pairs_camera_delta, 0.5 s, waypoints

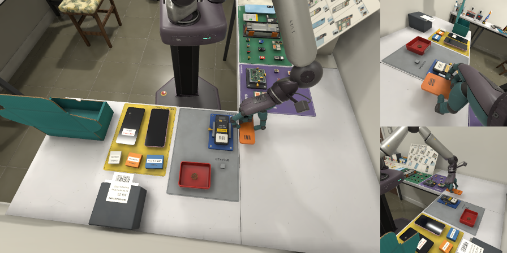R 196 10 625, -2 73 68, -99 -8 6, 28, tips 16 18 107, 17 77 108, 7 45 63, -10 42 56, -22 41 52. Base. Camera 609, -1 -46 -89

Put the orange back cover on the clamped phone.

position x=-81 y=-4 z=+9 rotation rx=+0.1 ry=+0.0 rz=+0.1 grip=-15 thumb thumb_x=+0 thumb_y=+11 thumb_z=-3 index index_x=+1 index_y=-11 index_z=-3 middle middle_x=+0 middle_y=+0 middle_z=+0 ring ring_x=+0 ring_y=+0 ring_z=+0 little little_x=+0 little_y=+1 little_z=-1 | base forward=+0 left=+0 turn_left=+0.0
